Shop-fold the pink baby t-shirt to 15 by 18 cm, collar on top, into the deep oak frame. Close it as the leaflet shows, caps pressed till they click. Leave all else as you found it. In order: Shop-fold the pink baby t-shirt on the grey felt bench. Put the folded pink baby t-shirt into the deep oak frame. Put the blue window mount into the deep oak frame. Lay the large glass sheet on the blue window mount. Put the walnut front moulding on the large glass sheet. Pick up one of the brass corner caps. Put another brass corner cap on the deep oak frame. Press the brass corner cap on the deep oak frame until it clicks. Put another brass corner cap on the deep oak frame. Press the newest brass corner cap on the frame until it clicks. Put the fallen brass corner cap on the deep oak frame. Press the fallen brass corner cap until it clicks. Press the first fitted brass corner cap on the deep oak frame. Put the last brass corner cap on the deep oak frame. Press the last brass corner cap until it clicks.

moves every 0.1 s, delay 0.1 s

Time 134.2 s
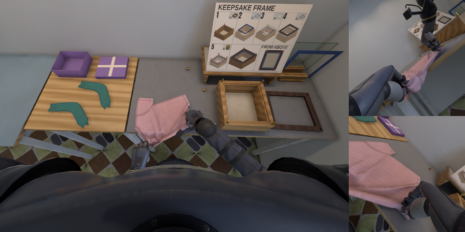C566 R520674314500600500472500596000t515536626i521550625m503551626r488547622l472549609e585625234 L470678285513577563485564425000t510451621i523448626m501449627r487453622l472451609e408610198 E500566

Rt500495498i500512500m501514500r499517500l499518501 Lt505520503i499485500m502484499r499479502l498480501
Rt499486500i499517501m500517501r500518500l500518500 Lt504526504i499480500m500483499r500480500l501477500
Rt499482501i499516500m500514500r500512500 Lt505531504i498481499m501480499
Rt500489501r501509500l501506499 Lt501517501i498484497m502484498r501493498l502492499
Rt500497500m500502499l501504499 Lt501506500i498489497m502489498r500494499l501496499
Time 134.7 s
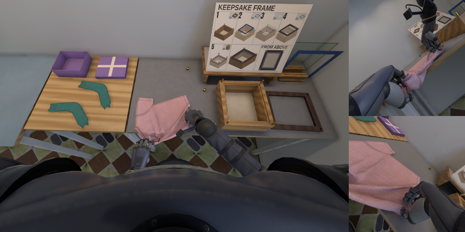C566 R521674314500600500472500596025t515527625i521566626m504568626r487565622l472568610e585625234 L470678285513577563485564425030t515475625i522430626m503430626r487432622l472427610e407610198 E500566

Ri500501500 Li498493498r500495500
Rt500501500
Li499500500m501501500
Li499502501m501503501
Li499503501m501504501
Li499504501m501504501
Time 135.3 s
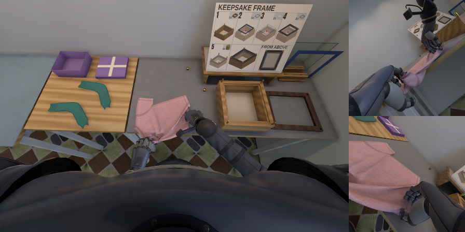C566 R521674314500600500472500596030t515524625i521570626m504570625r488570622l472572609e585625234 L470678285513577563485564425046t516481625i521420624m504420624r487425622l472423609e407610198 E500566

Lm500504501
Li499503501m500504501
Lm500503500
Li499502501
Li500501500
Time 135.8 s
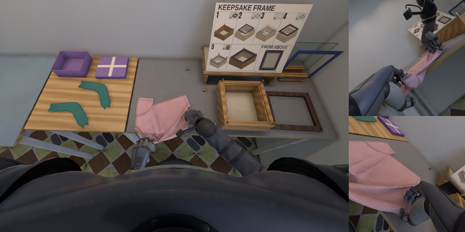C566 R520674314500600500472500596030t515524625i521570626m504570625r488570622l472572609e585625234 L470678285513577563485564425040t516481625i520426626m504426625r487425622l472423609e407610198 E500566

Lm501501500
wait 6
Li499499499m501500499
hold
Lm500499500
hold
hold
hold
R500500501
L500501501i500500501
R499500501
L500500500
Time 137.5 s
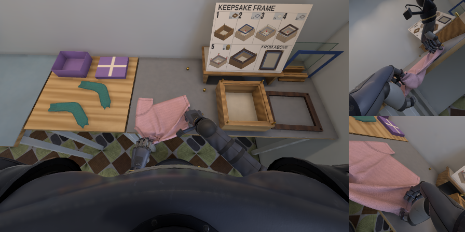C566 R520675315500600500472500596030t515524625i521570626m504570625r488570622l472572609e585625234 L470679285513577563485564425041t516481625i521425625m504425625r487425622l472423609e407610198 E500566

Lm501501500
L500499499
R501496500 L498498496
R502491500 L496497491
R502485500 L494495486
R502480500 L492493483
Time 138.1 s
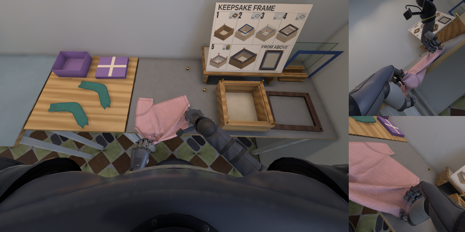C567 R521673315500600500472500596030t515524625i521570626m504570625r488570622l472572609e585625234 L469678283513577563485564425040t516481625i521426626m504426625r487425622l472423609e406609197 E500566

R503476501 L489490483499501500500
R504475502 L488487487497500501500
R505477506 L486484495495500501500
R507479511 L485480502493500501500e489480488
R508482515 L485478507492500502500i500500499e491480487
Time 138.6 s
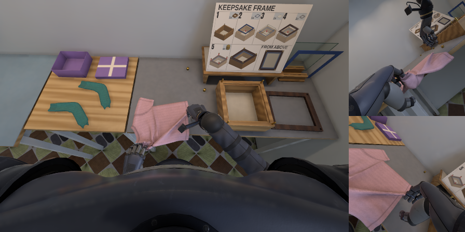C566 R523661316500600500472500596030t515524625i521570626m504570625r488570622l472572609e587625237 L463672276512579560484561422040t516481625i521426626m504426625r487425622l472423609e399601193 E500566

R509484518 L485477509491500502500
R510484520 L485476510491500502500
R510484521 L484476510492500502500
R510485521 L484476510492500502500i499499500
R509485520 L485477509492500502500
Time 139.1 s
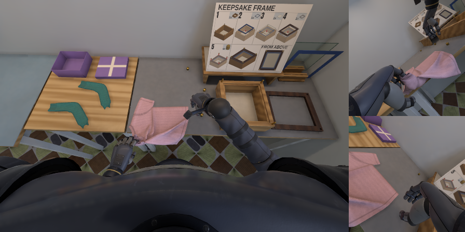C566 R527651325500600500472500596030t515524625i521570626m504570625r488570622l472572609e589624246 L454660280510588546482547413040t516481625i521426625m504426625r487425622l472423609e395590187 E500566

R508487517 L488480508493500502500
R506490513 L490485506494500501500i499499501
R504493509 L493490504495499501500
R503495506 L496493502m500500499
L499496501499500500500
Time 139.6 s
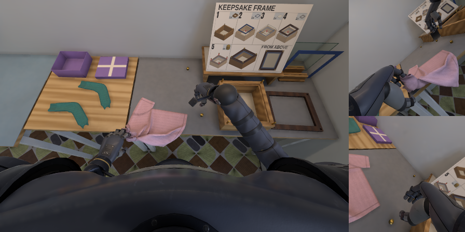C567 R531645333500600500472500596030t515524625i521570626m504570625r488570622l472572609e590622253 L448651283507594534481535408041t516481625i521426626m504426625r487425622l472423609e383583196 E500566

hold
hold
Lm500500501
hold
Lm500501501
Li500501499
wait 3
R497502499500502500500t500502500i500497500m500499500r500498500l500498500
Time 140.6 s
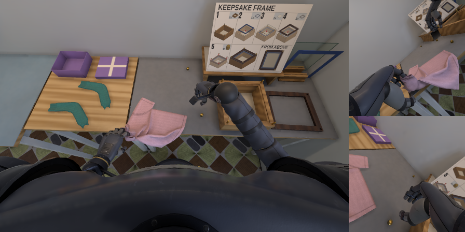C566 R531645334500600500472500596030t515524625i521570626m504570625r488570622l472572609e590622254 L448650284507594534481534408040t516481625i521426625m504426626r487425622l472423609e381583198 E500566

R493505497500505500500t500503499i500497499r500497500l500497500
R488509495500507500500t501509498i500494498m500498499
R485512494500509500500t500502500i500498500m500500501 Li500499501m501500499
R482514493500511500500t500505499i500497500m500499500
R481515492500513500500t501508498i500495499m500498499
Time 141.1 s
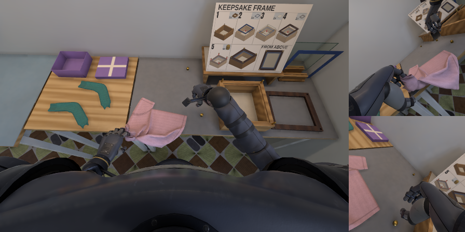C566 R527648333500600500482500598021t515530623i521565625m504568625r488567622l472569609e583625252 L448650284507594533481534408040t516481625i521426625m504426626r487425622l472423609e381583198 E500566

R480515492500513500500t500498501i500501500m500498500
R480516491500513500500e475506492
R480515491500513499500t499493502e481504497
R480516492500512499500e485502502
R481517493501511500500e489501505
